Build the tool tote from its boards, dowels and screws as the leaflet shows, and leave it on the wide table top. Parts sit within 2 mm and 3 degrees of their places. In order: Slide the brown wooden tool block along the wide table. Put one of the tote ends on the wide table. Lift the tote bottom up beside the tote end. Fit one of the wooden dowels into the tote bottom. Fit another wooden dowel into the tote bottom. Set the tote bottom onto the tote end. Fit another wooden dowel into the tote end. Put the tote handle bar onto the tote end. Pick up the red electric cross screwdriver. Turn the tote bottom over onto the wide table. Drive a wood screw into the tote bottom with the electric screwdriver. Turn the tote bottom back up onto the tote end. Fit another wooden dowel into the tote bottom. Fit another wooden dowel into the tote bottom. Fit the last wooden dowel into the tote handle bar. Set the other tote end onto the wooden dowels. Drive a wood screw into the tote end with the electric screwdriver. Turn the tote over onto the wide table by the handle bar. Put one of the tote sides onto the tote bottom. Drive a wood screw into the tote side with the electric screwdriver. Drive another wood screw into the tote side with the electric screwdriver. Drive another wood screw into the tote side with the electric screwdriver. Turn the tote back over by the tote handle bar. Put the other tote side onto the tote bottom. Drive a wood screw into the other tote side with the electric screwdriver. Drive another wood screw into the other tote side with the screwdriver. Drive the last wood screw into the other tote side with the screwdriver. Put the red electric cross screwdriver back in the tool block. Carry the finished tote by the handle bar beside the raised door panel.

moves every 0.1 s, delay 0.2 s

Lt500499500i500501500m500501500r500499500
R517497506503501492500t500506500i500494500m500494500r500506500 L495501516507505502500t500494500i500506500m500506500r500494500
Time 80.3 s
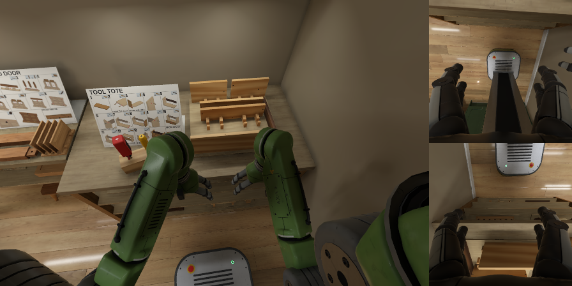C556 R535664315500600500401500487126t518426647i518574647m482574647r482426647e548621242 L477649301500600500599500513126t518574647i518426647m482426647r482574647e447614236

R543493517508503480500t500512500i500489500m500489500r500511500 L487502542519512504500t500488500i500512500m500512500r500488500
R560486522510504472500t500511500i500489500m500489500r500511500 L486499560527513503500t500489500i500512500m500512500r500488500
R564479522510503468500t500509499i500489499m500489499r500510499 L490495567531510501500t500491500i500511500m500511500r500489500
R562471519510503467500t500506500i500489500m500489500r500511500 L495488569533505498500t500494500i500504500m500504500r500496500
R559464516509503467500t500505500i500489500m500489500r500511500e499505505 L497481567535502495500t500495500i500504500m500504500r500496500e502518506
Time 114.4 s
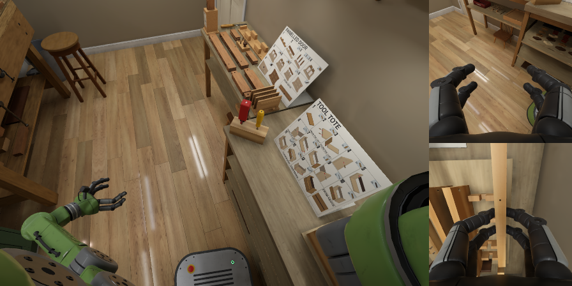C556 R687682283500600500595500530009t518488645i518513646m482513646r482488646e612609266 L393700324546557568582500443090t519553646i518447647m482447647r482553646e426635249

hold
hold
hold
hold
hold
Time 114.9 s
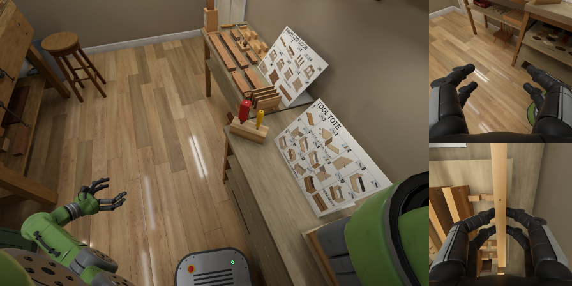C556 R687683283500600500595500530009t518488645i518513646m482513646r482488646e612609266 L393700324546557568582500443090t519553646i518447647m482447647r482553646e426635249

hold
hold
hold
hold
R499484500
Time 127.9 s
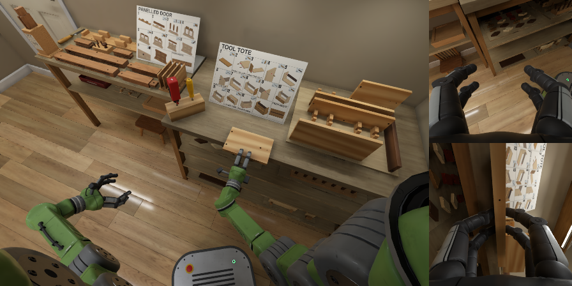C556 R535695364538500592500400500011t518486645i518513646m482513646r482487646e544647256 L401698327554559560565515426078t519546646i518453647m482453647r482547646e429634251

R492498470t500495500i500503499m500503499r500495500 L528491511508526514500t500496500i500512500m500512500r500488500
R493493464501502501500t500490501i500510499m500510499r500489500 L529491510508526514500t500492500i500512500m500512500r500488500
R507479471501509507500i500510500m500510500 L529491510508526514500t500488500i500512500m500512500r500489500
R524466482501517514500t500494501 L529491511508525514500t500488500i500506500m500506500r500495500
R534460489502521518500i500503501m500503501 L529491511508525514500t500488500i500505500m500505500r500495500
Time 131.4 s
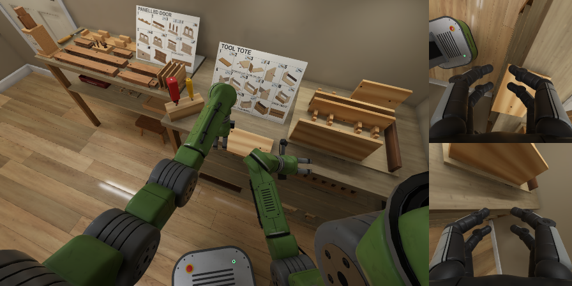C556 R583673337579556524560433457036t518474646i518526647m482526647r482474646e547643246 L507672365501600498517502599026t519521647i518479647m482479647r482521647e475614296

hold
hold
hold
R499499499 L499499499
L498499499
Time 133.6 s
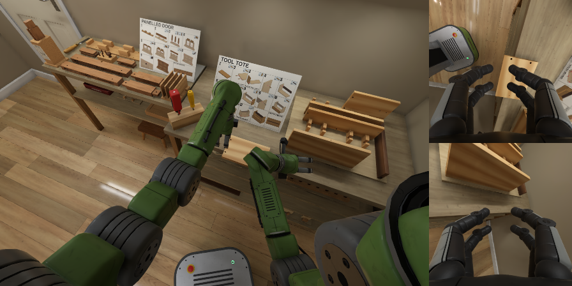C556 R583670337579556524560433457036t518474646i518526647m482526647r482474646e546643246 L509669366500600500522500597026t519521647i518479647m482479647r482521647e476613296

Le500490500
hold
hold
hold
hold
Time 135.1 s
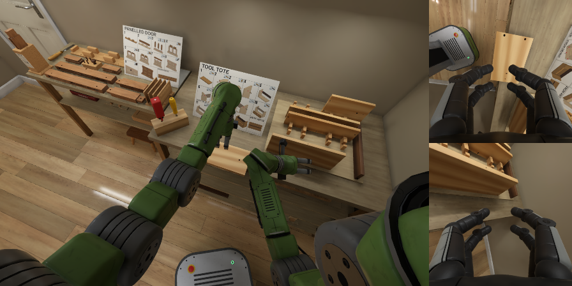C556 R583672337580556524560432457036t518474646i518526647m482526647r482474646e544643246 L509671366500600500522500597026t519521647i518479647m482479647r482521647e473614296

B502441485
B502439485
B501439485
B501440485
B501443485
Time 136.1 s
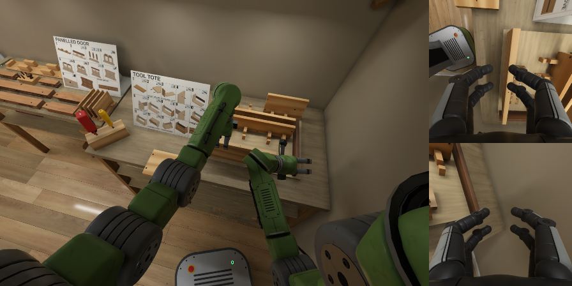C556 R582673337579556524560433457036t518474646i518526647m482526647r482474646e543643246 L508671366500600500522500597026t519521647i518479647m482479647r482521647e472614296

B501476494
B501484496
B500492498
hold
hold
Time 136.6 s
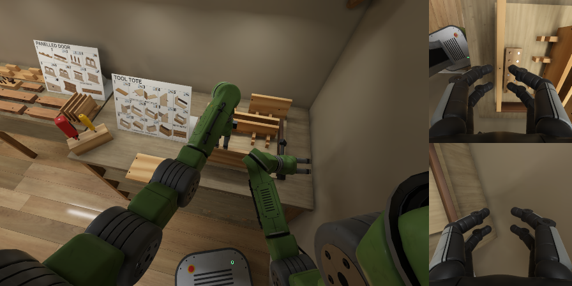C556 R582673337579556524560433457036t518474646i518526647m482526647r482474646e545643246 L507671366500600500522500597026t519521647i518479647m482479647r482521647e473614296

hold
hold
hold
L502499498
L501499497
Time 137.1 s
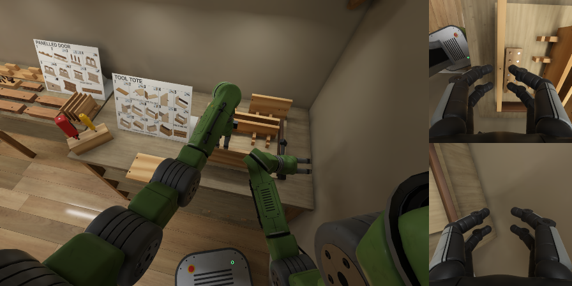C556 R583672337580556524560432457036t518474646i518526647m482526647r482474646e547643246 L509671366500600500522500597026t519521647i518479647m482479647r482521647e476614296

hold
hold
hold
hold
hold
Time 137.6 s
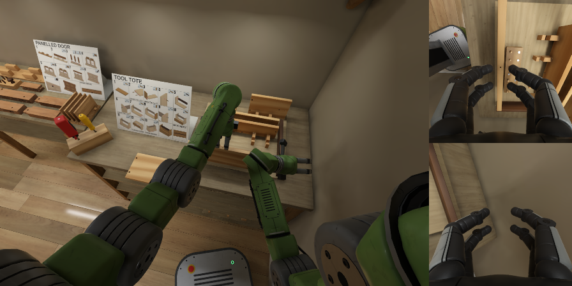C556 R583672337579556524560433457036t518474646i518526647m482526647r482474646e547643246 L509671366500600500522500597026t519521647i518479647m482479647r482521647e476614296

L499517498500501500500
L498534498
L497536498501501500500
L498528500
L499524499
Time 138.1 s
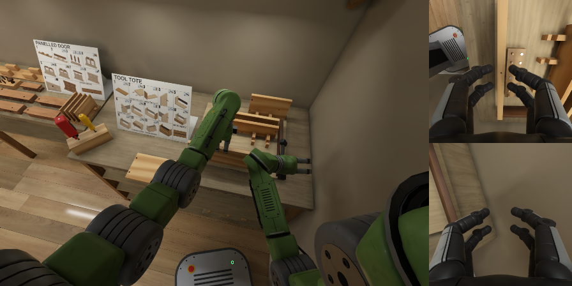C556 R583673337579556524560433457036t518474646i518526647m482526647r482474646e546643246 L509680365500600499523501597026t519521647i518479647m482479647r482521647e475616296

L499522499
L499523498
L499522499
L499522498
L499520499
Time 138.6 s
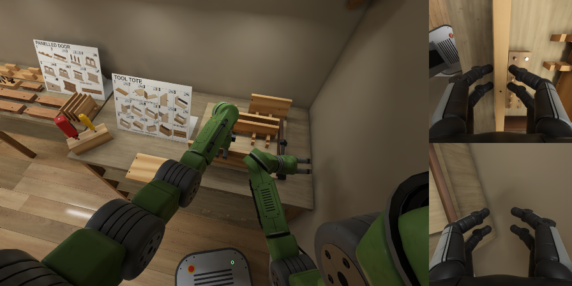C556 R583673337579556524560433457036t518474646i518526647m482526647r482474646e547643246 L508694365500600500524500597026t519521647i518479647m482479647r482521647e476616297

L499513499
hold
hold
hold
Lt500497500i500503500m500503500r500497500
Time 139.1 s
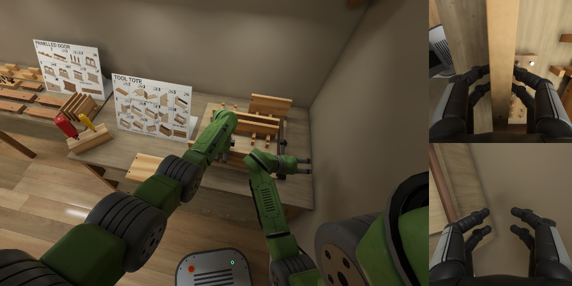C556 R583673337579556524560433457036t518474646i518526647m482526647r482474646e546643246 L508701365500600500524500597026t519521647i518479647m482479647r482521647e477614299

Lt500494500i500505500m500505500r500495500
Li500505500m500506500r500495500
Lt500494500i500505500m500506500r500495500
Lt500494500i500505500m500506500r500495500
Lt500497500i500506500m500506500r500495500
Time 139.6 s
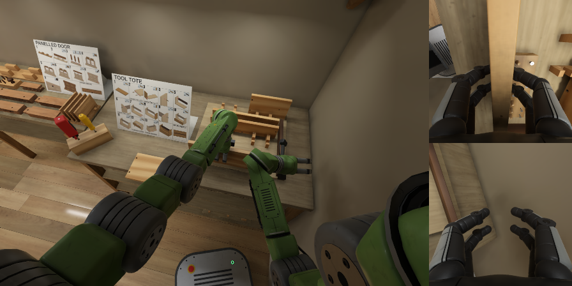C556 R583673337579556524560433457036t518474646i518526647m482526647r482474646e547643246 L508701366500600501524500597016t519516647i518484647m482484647r482517647e477615299

Lt500498499i500503499m500503499r500498499
Lt500484492i500522489m500523489r500479490
Lt500471483i500539474m500540473r500461475
Lt500463474i500548461m500549460r500452462
Lt500464475i500547462m500548461r500453463
Lt500465476i500547463r500454464
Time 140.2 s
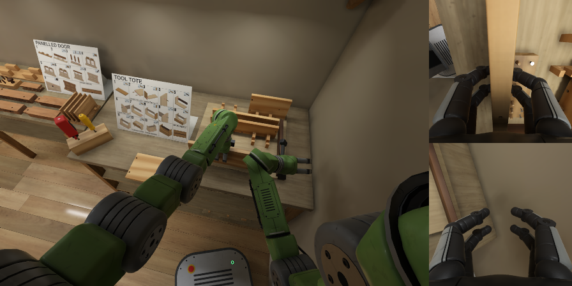C556 R583673337579556524560433457036t518474646i518526647m482526647r482474646e547643246 L508701365500600500524500597009t519512646i518487646m482488646r482513646e477615298

L499497498500500500500
hold
hold
hold
L499498499
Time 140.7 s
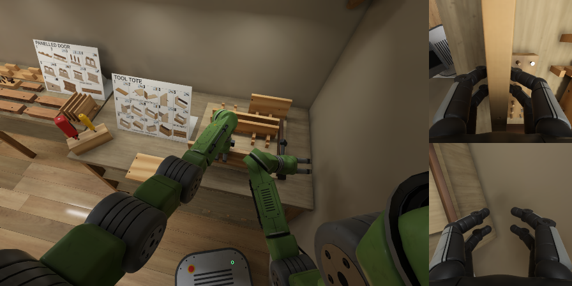C556 R583673337579556524560433457036t518474646i518526647m482526647r482474646e547643246 L508701365500600500524500597009t519512646i518487646m482488646r482512646e477615298

Rt500502500i500497500m500497500r500502500 L499496499
Rt500508500i500491500m500491500r500508500 L499484499
Rt500503499i500495498m500495498r500504499 L499471499
Rt500515494i500477491m500477491r500522492 L498465499499498499500
Rt500503500i500497500m500497500r500502500 L495465499497495499500
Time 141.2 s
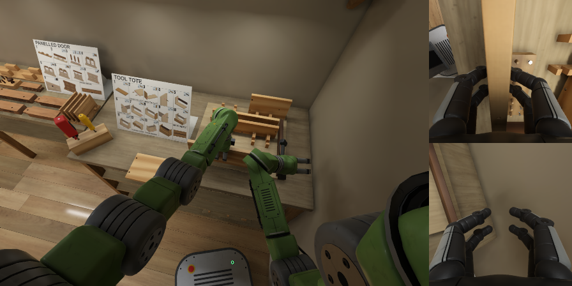C556 R583673337579556524560433457027t518479646i518522647m482522647r482478646e546643246 L508697365500600500524500597009t519512646i518487646m482488646r482512646e476615297

Ri500500502m500500502r500501502 L488468501494486497500
Rt500498503i500505504m500505504r500496504 L481473502490478495500
Rt500506498i500491497m500491497r500509497 L476476503487474494500
Rt500521490i500470484m500470484r500530484 L475476503486472493500
Rt500501500i500498500m500498500r500502500 L475475503487472493500
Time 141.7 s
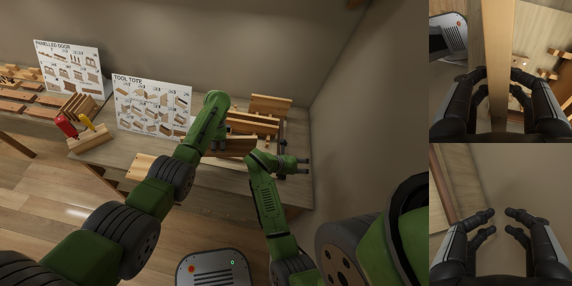C556 R583673337579556524560433457016t518484646i518515646m482515646r482484646e546643246 L503682366506599491501509600009t519512646i518487646m482488646r482512646e472614299

Rt500494503i500510504m500509504r500491504 L475475502487472494500
Rt500493504i500512505m500510504 L476475502487472494500
L476476502487472494500
Rt500499501 L475476501487473493500e476487509
L475476501487473493500
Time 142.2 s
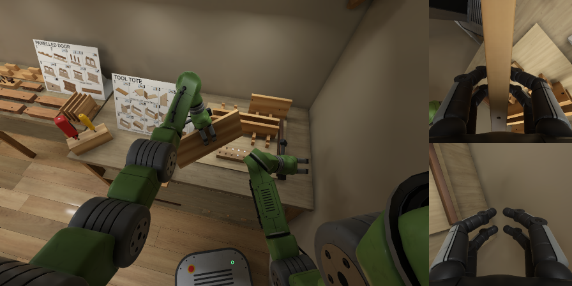C556 R583673337579556524560433457012t518485646i518513646m482513646r482486646e547643246 L491670368526594476455533583009t519512646i518487646m482488646r482512646e462605306

L475477501487473493500
L475476501487473494500
L476476501487472494500
L476476500487473494500e477493498
Re500501502 L477477500487473493500e478497494
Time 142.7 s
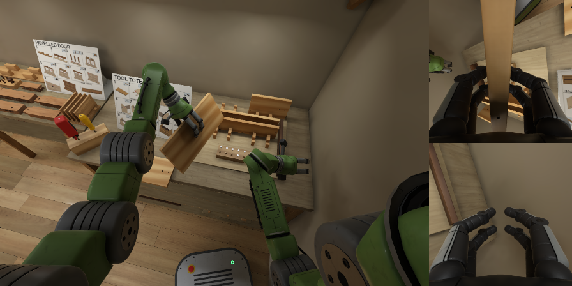C556 R583673337579556524560432457014t518485647i518515646m482515646r482485646e547643245 L479658370549583475428555542009t519512646i518487646m482488646r482512646e449599308

Re500502502 L477478501488473493500e479497492
L480481500488473494500e482504490
L485484499487474494500
L488488498486475493500
L489490498485476492500
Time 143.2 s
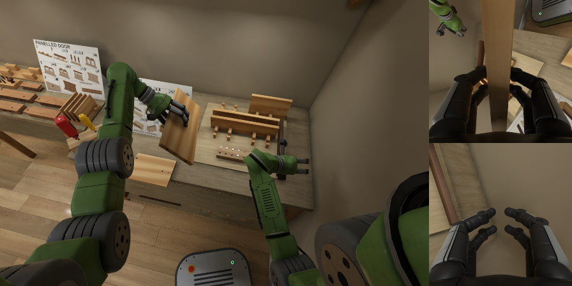C556 R583673337579556524560432457014t518485647i518515646m482515646r482485646e547643246 L468647371568572488427567490009t519512646i518487646m482488646r482512646e439598303

Re500500501 L489492499481479491500e488502498
Re500499501 L489492499478483489500e486503507
L488492500477485489500e486502509
Re500499501 L488493499477484489500t500466477i500547462e486502506
L489494498477484488500e487502503
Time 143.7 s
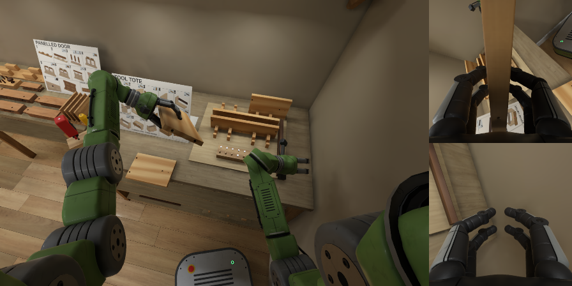C556 R583672337579556524560433457014t518485647i518515646m482515646r482485646e547643246 L463642372582557495451565442009t519512646i518487646m482488646r482512646e432600300

Re500498501 L488493498477484488500e487504501
L488495497477484489500e488508498
L488495497477484489500e490508495
L489496496477484488500e491508493
L489496496477485488500e493510490
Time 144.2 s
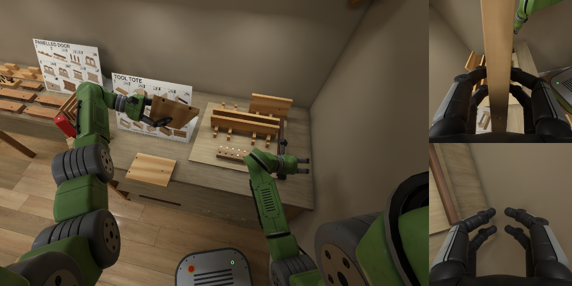C556 R583672337579556524560432457014t518485647i518515646m482515646r482485646e547642246 L457638372593538500485538409009t519512646i518487646m482488646r482512646e426602300

L489496497477485488500e494511488
L490498497477484489500e497513486
Re500499501 L492498496477484489500e499510483
L493499495476484488500
L494500496477484488500
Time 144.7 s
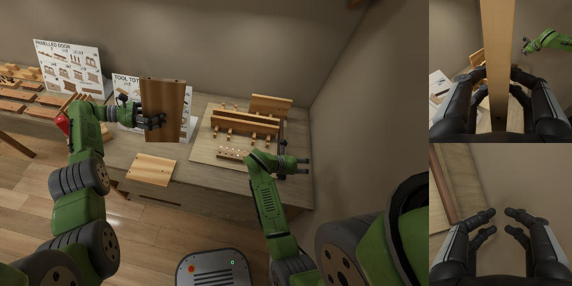C556 R583673337580556524560432457014t518485647i518515646m482515646r482485646e547643246 L451638371597521516517496401009t519512646i518487646m482488646r482512646e423609293

L495501496477485489500
L496502496477484489500
L497502495477484488500
L498503495477484488500
L498503495477485488500
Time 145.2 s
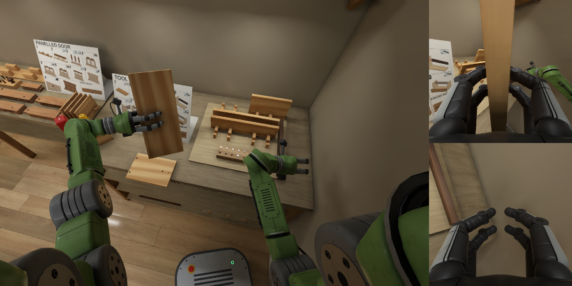C556 R583673337580556524560432457014t518485647i518515646m482515646r482485646e547643246 L447639370592512537538450422009t519512646i518487646m482488646r482512645e425614282

L499505496479488485500
L500506496481490480500
L501508496483492477500t499466478m500548461
L502508496484493476500
L503510496484493476500
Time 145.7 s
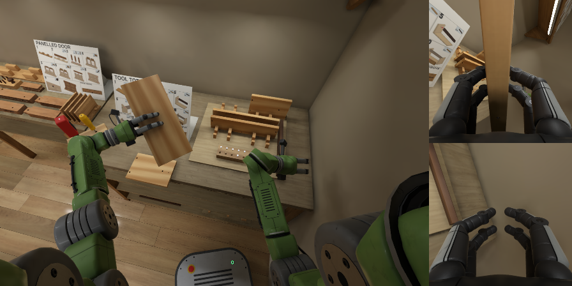C556 R583673337579556524560432457014t518485647i518515646m482515646r482485646e547643246 L446642369584505554532415458009t519511645i518487646m482488646r482512645e429617271

L504511495483493476500
L505513494484493475500e509513488
L506515494484493475500e511514486
L507516494484493476500
L507515494484493476500
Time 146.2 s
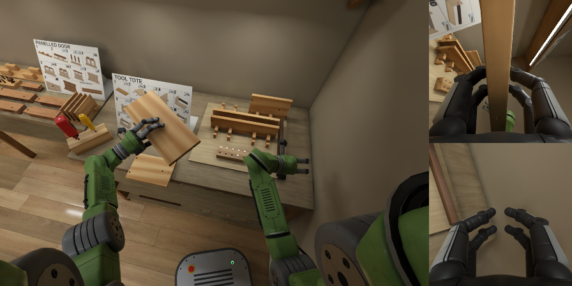C556 R583672337579556524560432457014t518485647i518515646m482515646r482485646e547642246 L448647368574487566492401489009t518511646i518487646m482487646r482512645e433621266

L506517493484493475500
L506516494483493475500
L507515494484494476500
R498501501500500501500 L507515494484493476500
R486507510501500508500e499499503 L506515494484493476500e512506480
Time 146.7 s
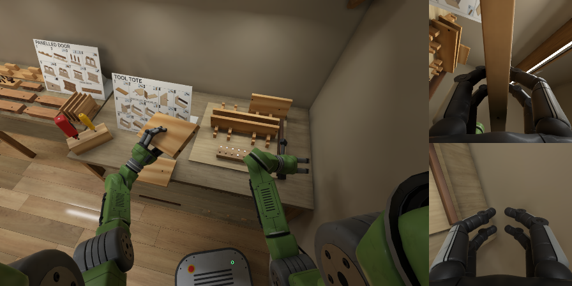C556 R583672337580556524560432457014t518485647i518515646m482515646r482485646e547643246 L450656366557480580449415515009t518511646i518487646m482487646r482512645e439625258

R473514520501500515500 L506515494483493476500
R466519526501501518500 L507518493483493475500
R465519527501501519500 L508520493484493476500
R466519526501501519500 L507521493484493476500
R466518526501500519500 L506519494484494476500
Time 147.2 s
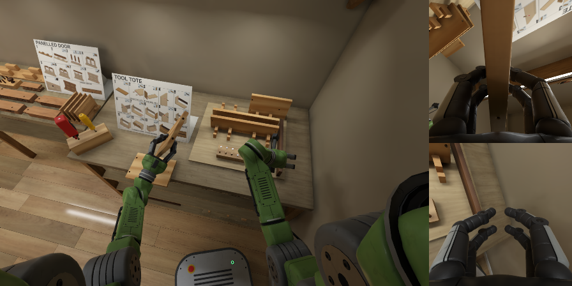C556 R571679346567570524572447456014t518485647i518515646m482515646r482485646e545642254 L453666364537485592416454527009t518512646i518487646m482487646r482512645e445627249

R467518526502500520500 L506516495485494477500
R467518525502500520500 L504514496487494480500
R469518523501500518500 L502515497492497488500
R472516521501500516500 L501517498497499496500
R476514519501501514500 L500515500t500467479m500548460r500455466
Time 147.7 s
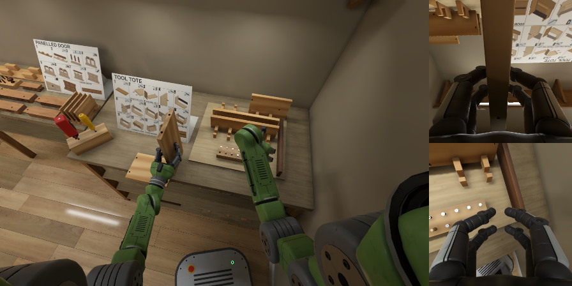C556 R552690361540588525585475454014t518485647i518515646m482515646r482485646e543641268 L455676362523499597403498523009t518512646i518487646m482488646r482512645e448626243

R479512516502501513500 L500510500500500500500
R483510513502500511500 L500504499
R487508509501500508500
R490505507501500506500
R493503505501500505500
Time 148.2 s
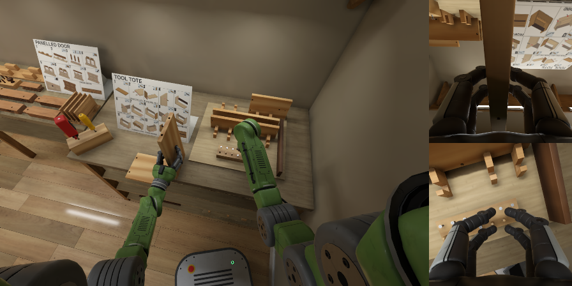C556 R540697370520594527588495453014t518485647i518515646m482515646r482485646e542639276 L455682362523499597403500523009t518512646i518487646m482488646r482512645e447629245

R496502502
hold
hold
hold
R500506500500499500500
R499513501
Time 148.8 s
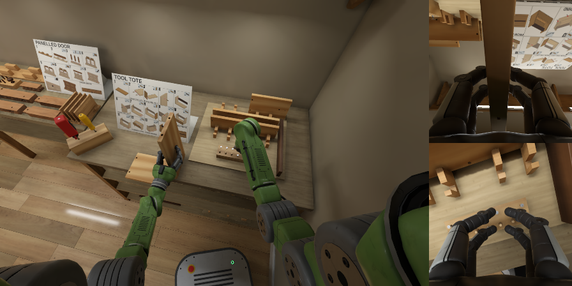C556 R537699372515595527588500452014t518485647i518515646m482515646r482485646e541638279 L455682362523500597403500523009t518512646i518487646m482488646r482512645e447629245

R499515501
R499513500
R500509499
R500505499
R500502499
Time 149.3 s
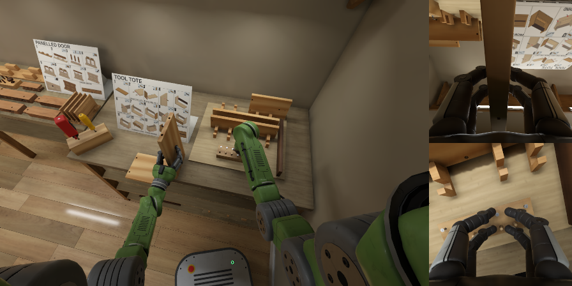C556 R537705373514595527588500453014t518485647i518515646m482515646r482485646e541639280 L455682362523500597403500523009t518512646i518487646m482488646r482512645e447629245

hold
Rm500500501r500500501
hold
R500502498t500503500i500498500m500498501r500502501
R500502497t500505500i500496500m500495500r500505500
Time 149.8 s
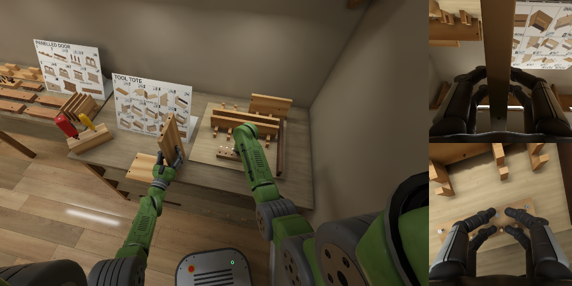C556 R537706373514595527588500453014t518485647i518515646m482515646r482485646e541639280 L455682362523500597403500523009t518512646i518487646m482488646r482512645e447629246

R501502497500501500500t500505500i500496500
R501502497t500505500i500496500m500494500r500506500
Rt500505500i500495500m500495500r500506500
Rt500505500m500495500
Rt500504500i500495500m500500499r500507499
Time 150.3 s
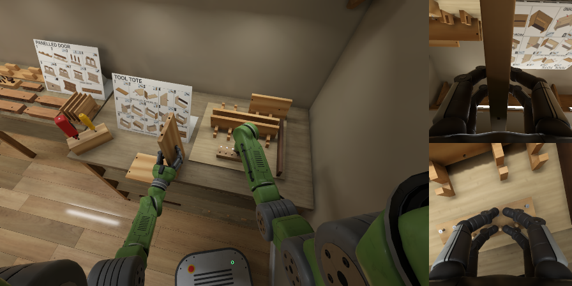C556 R537706373514595528588501453004t518491647i518511646m482511647r482488647e541639280 L455682362523500597403500523009t518512646i518487646m482488646r482512645e447629245

Rt500501500i500497500m500497499r500504499
Rt500504498i500495498m500492497r500509497
Rm500492497r500508496
hold
Rt500503498
